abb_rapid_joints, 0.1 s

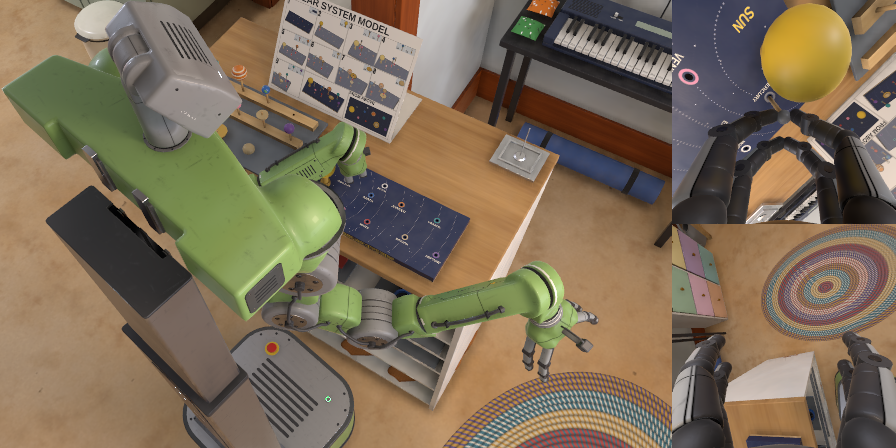R joints 52 -11 56 84 133 131 -93, 378 -574 1076, 26 -33 -91, -96 6 -29, 126, tips 18 -74 147, 18 74 147, -18 74 147, -18 -74 147. L joints -28 -3 24 91 116 121 35, 510 80 939, 36 24 -90, 50 77 40, 10, tips 19 13 146, 18 -14 145, -18 -5 146, -18 6 146. Torso joints 815. Base. Camera -215 -575 2260, 36 37 -85, 67 -74 -3
T_ROB_R: MoveAbsJ [51.7,-11.1,56.1,83.6,132.5,130.6,-93.0], vmax, fine, tool0;
T_ROB_R: g_MoveTo 126.1;
T_ROB_R: Set_thumb [18.4,-73.8,146.7];
T_ROB_R: Set_index [18.4,73.7,146.7];
T_ROB_R: Set_middle [-18.4,73.7,146.7];
T_ROB_R: Set_ring [-18.4,-73.7,146.7];
T_ROB_L: MoveAbsJ [-27.6,-3.2,23.7,90.8,116.3,120.5,35.5], vmax, fine, tool0;
T_ROB_L: g_MoveTo 10.2;
T_ROB_L: Set_thumb [19.3,12.5,145.5];
T_ROB_L: Set_index [18.4,-13.7,145.3];
T_ROB_L: Set_middle [-18.4,-4.6,146.3];
T_ROB_L: Set_ring [-18.4,5.5,146.1];
Set_torso [815.4];
Set_base [0.0,0.0,0.0];

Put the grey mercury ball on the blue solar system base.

T_ROB_L: MoveAbsJ [-27.7,-3.4,23.5,90.9,116.5,120.2,35.8], vmax, fine, tool0;
T_ROB_L: g_MoveTo 0.0;
T_ROB_L: Set_thumb [19.2,-1.4,139.4];
T_ROB_L: Set_index [16.4,6.3,136.3];
T_ROB_L: Set_middle [-18.4,18.3,132.9];
T_ROB_L: Set_ring [-18.4,-17.2,133.8];
Set_base [-0.1,0.0,0.0];
